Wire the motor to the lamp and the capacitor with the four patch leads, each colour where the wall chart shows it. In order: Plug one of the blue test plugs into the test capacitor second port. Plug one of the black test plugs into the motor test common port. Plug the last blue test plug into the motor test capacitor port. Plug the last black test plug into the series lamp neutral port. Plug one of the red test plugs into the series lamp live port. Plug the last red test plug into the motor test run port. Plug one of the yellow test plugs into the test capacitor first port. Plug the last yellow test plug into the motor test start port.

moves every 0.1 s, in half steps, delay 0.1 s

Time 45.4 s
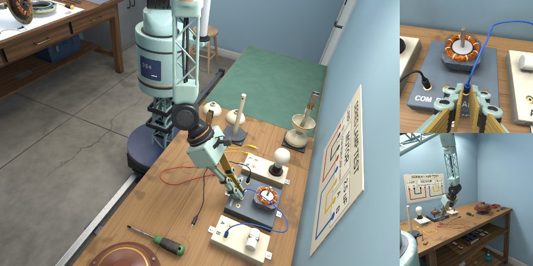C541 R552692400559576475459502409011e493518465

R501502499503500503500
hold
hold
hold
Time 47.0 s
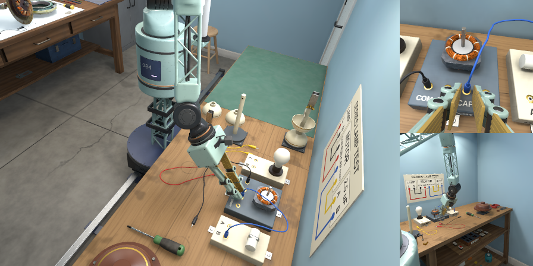C541 R552692400558578476459502409024e493517466

R489490503503502500500
R480474506506506503500
R469460506509512505500
R466456501513522510500
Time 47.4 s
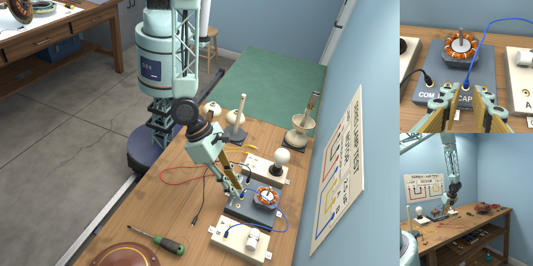C541 R547687402555580476455505411024e491511469

R470464491516532512500
R477472486516534515500
R481480482510534515500
R485488475507534515500
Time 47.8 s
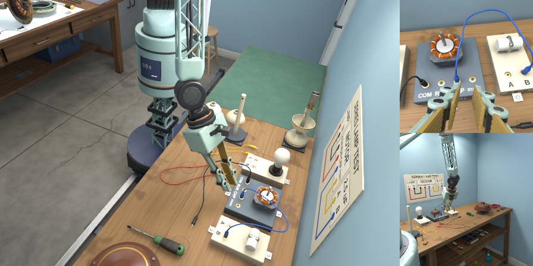C541 R541680399542587473434509425024e494502475

R488490475506534514500
R489490471502530516500
R491494466495522517500
R491496463492518520500
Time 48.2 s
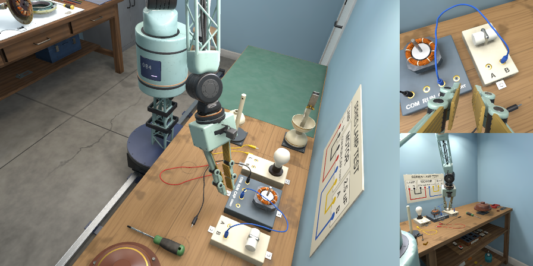C541 R539678393527590467419503441024e500500478

R491496469492514517500
R497494475492510511500
hold
hold
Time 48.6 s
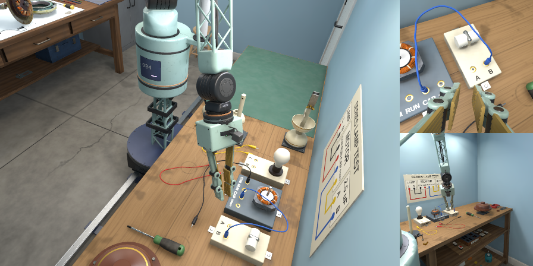C541 R537678388517591461415494447024e504500479

hold
hold
hold
hold
R500498500
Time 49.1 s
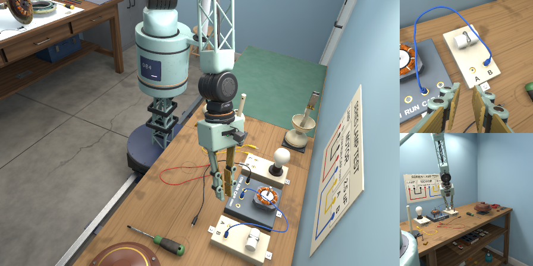C541 R538677388517591461415493447025e504500479

hold
hold
hold
R496502499497502503500
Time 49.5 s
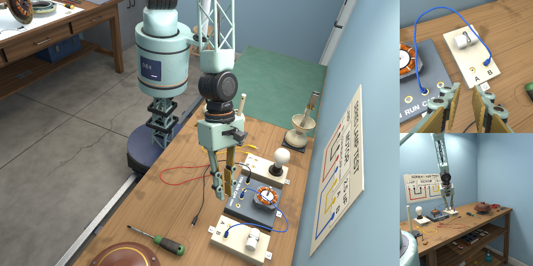C541 R538677388517590461415493447025e504500480

R490506499495506509500
R486508500492510511500
R476512496485524516500
R467516496479536519500
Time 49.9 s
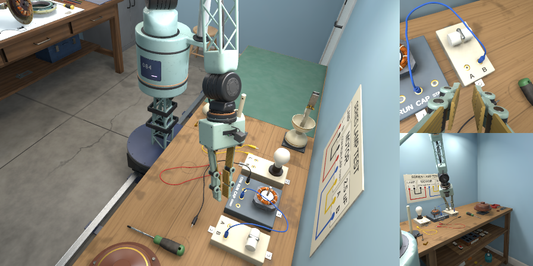C541 R534679387506589455412484456024e509501481

R472516498478542512500
R473514499476546502500
R474510498476548496500
R477512498473546494500
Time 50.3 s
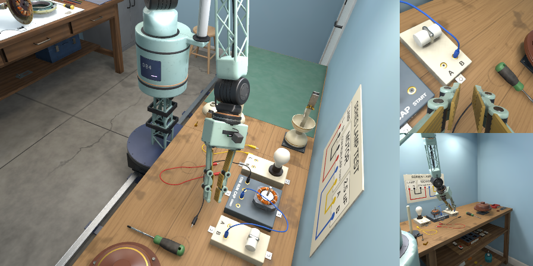C541 R528682387488581442403478490025e519506481

R476512496470544491500
R476512496469544489500
R476514499467540488500
R477510498466536487500
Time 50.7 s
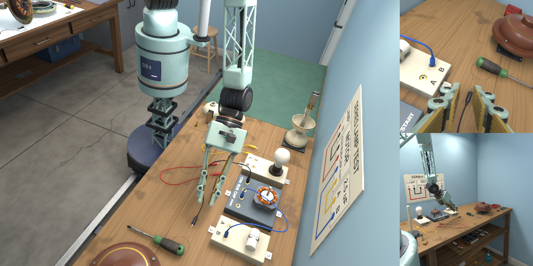C541 R523684386475569432404489525024e526515479

R483508498471528486500
R490506499480518492500
R493504502
hold
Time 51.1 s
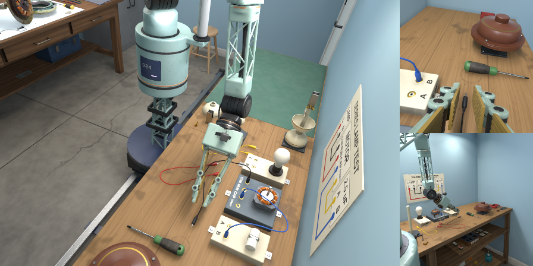C541 R520686386469560426408501539024e531521477

hold
hold
R500508497
R497516494500502500500
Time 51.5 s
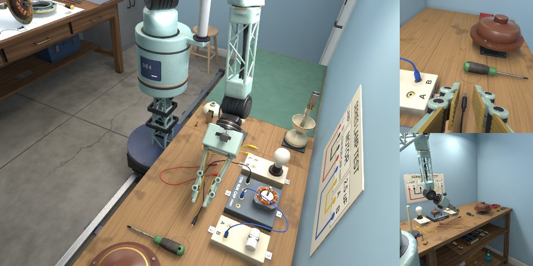C541 R520686386469560426408500539025e531522477

R496528490
R494534486
R494538486
R494538489500502500500
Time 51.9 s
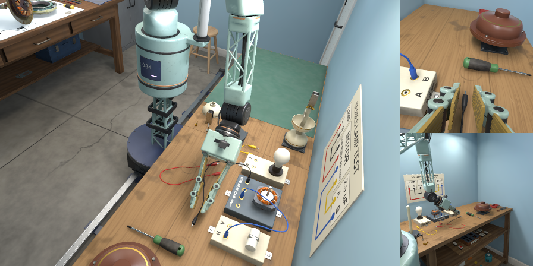C541 R519693383468560427408500540025e531528473

R496534490
R497528492
R497522497
R500516497
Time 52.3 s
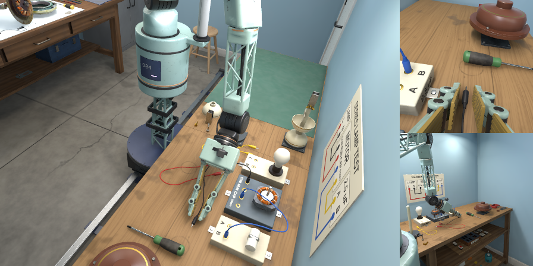C541 R518699381467560427409500541024e532534471

R501508499
R500502500
hold
hold
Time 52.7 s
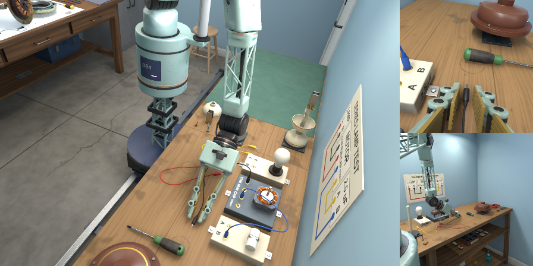C541 R518700381467560427409500541025e532536470

R500500500500500500476
hold
hold
hold
hold
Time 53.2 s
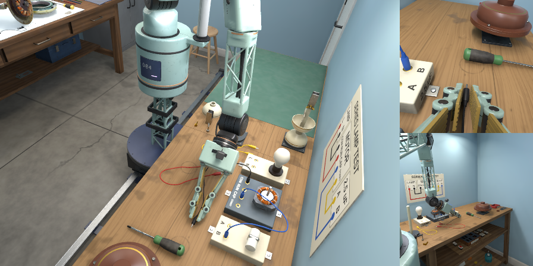C541 R518700381467560427409500541012e532536470

hold
R500498500
R501488501500502497500
R503474506501506493500
R507460515504512487500
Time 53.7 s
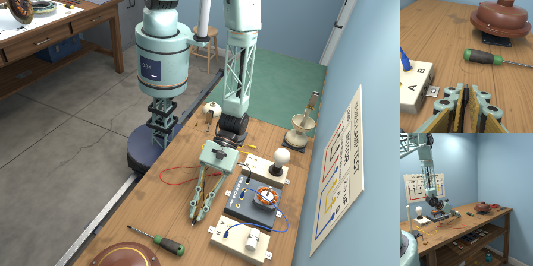C541 R518699381468560427409501541011e531533471

R513450527507518479500
R524446542511526469500
R531444557515534461500
R538444570519540452500
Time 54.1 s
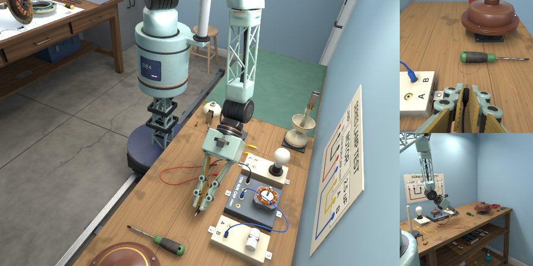C541 R521690387469567433416513552011e530521477

R543448580520544444500
R546452582521546440500
R548456582523546439500
R550460584524540440500
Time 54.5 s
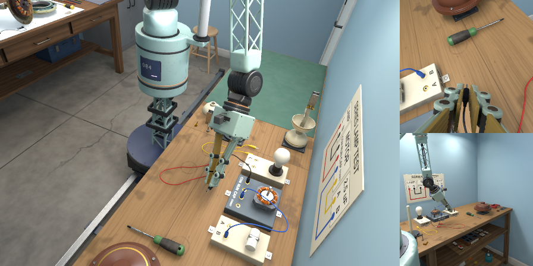C541 R532677405482586452452535580011e523495491

R553460587524530440500
R556464589524518443500
R556468592523510447500
R557474594524512446500
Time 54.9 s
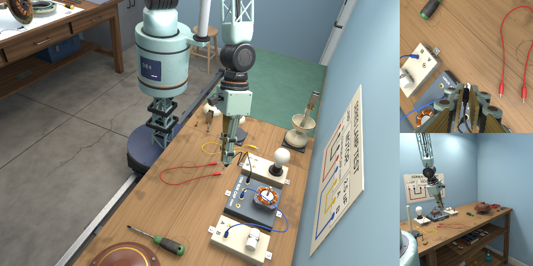C541 R544667423510594466484535592011e512481500

R558480586526522441500
R561486567527534440500
R562502548530544443500
R563536516527542451500
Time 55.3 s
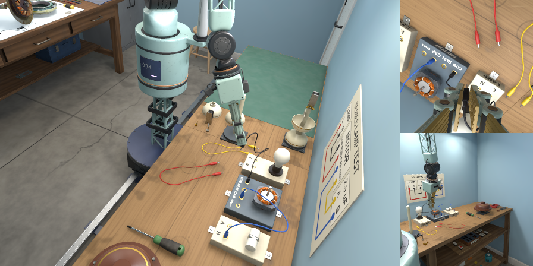C541 R557662439540588475517519597011e507479499

R555568492522534463500
R539584485512520476500
R522578491504508487500
R511562494500504494500
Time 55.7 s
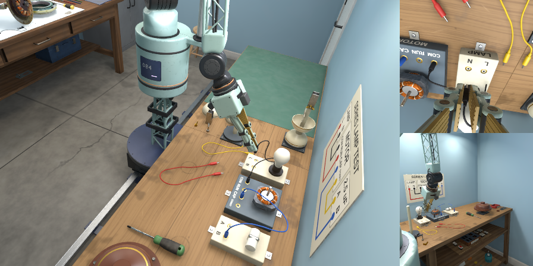C541 R567676439554581477540500592011e511495485

R507546496
R503524500
R500508500
hold
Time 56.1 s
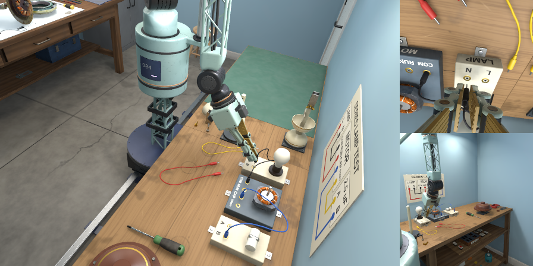C541 R569684438555580476541499591011e513501482

hold
hold
R500504500
R500510500
R501512499
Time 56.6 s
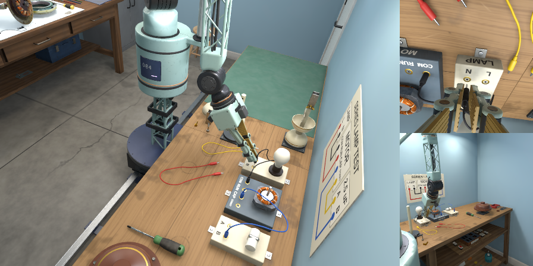C541 R569685438555580476541499591011e513501482

R501512499
R500510500
R499510501
R499512501
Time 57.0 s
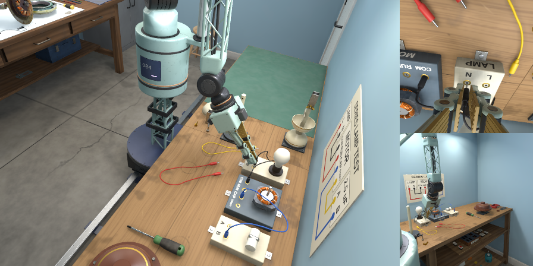C541 R569688438555580476541499591011e514504480

R500512500
R500512500
R500512500
R500516500
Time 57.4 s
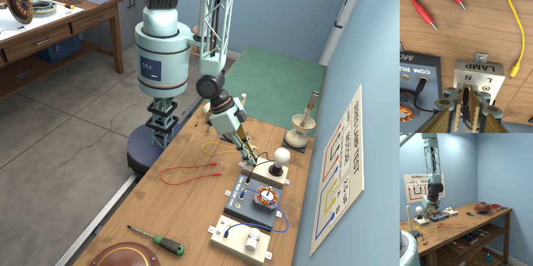C541 R569690438555580476541500591011e514506479

R500516500
R499518501
R500522500
R500524500
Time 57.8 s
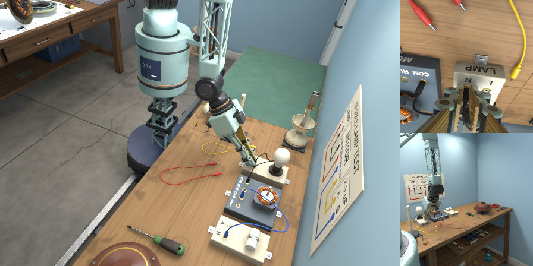C541 R569691438556579475541499591011e514508477

R500522500
R500526500
R500530500
R501498499503500503500
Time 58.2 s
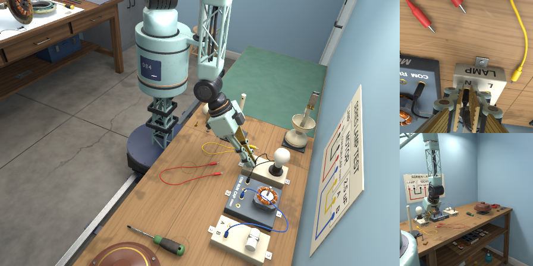C541 R568692438557578475540500591012e514509476

hold
hold
R500500500
hold
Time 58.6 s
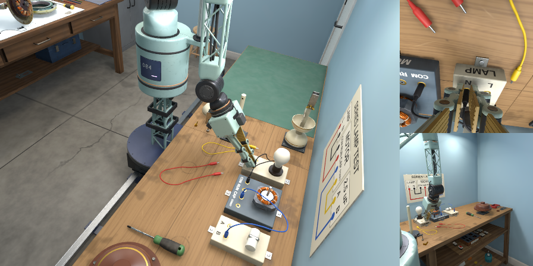C541 R569692438556579476540499591011e514508477

hold
R500504500502500504500
R500508500
R500508500499502501500
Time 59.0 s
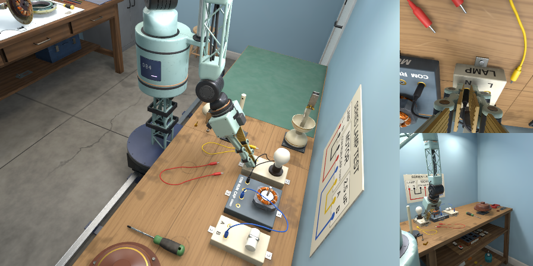C541 R569692438555580475541500591011e515508477

hold
R500508500
hold
R500508500499502501513
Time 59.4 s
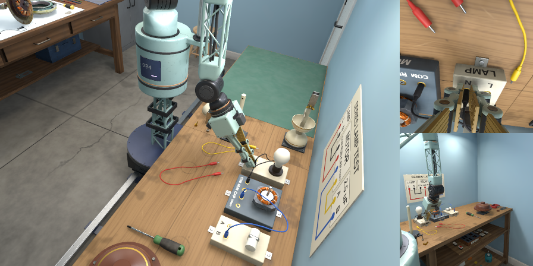C541 R569692438556579476540499592011e514509477

R499502501
R499498501
R499498501
hold
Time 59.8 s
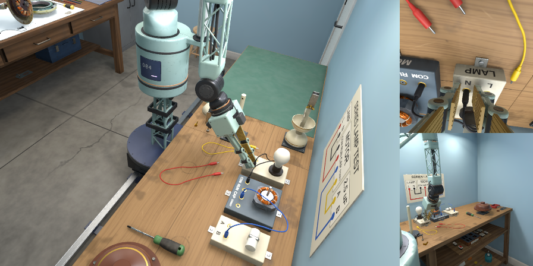C541 R568692438555580476541500591024e514508477

R497500500
R496498502
R494494503
R490488504
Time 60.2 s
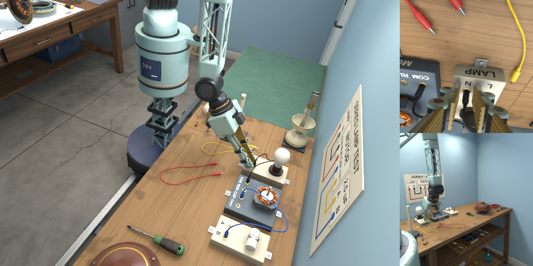C541 R568691438555580476541499591024e514508477

R482474507500498500500
R471460511499494499500
R454450511498488496500
R442450503498480493500
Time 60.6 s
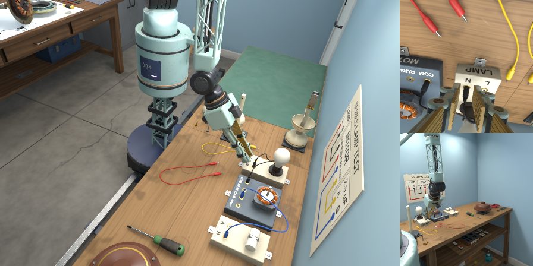C541 R561683440557579477537501593024e506500480

R435460493498472490500
R433472483498468487500
R429484473500466486500
R427490469501464484500
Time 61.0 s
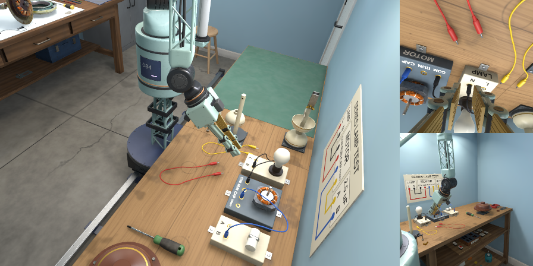C541 R547676437567574488516501599024e485499475

R427500463501460484500
R427512463502458483500
R438526466502460483500
R453536474501466484500
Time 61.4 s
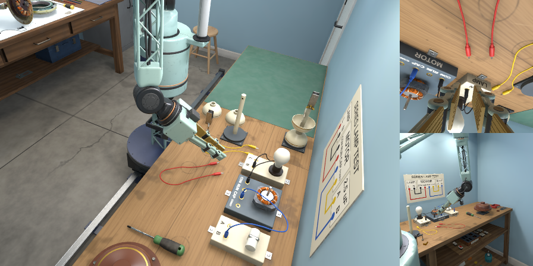C541 R533677430574567508490500599024e471508468

R478540485500476489500
R497536494501486493500
R504522498
hold
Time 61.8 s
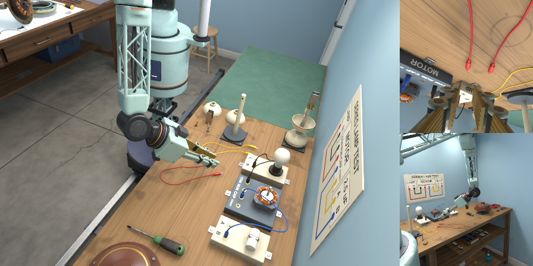C541 R529685428576561522473499596024e464526458

hold
hold
R503508500
R507516501
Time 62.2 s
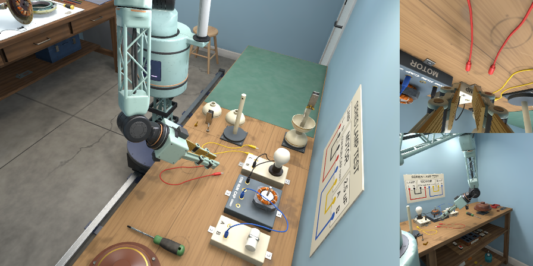C541 R529685428576561521474500596025e464526458

R511528500
R513534501
R514540503
R513540504499502499500
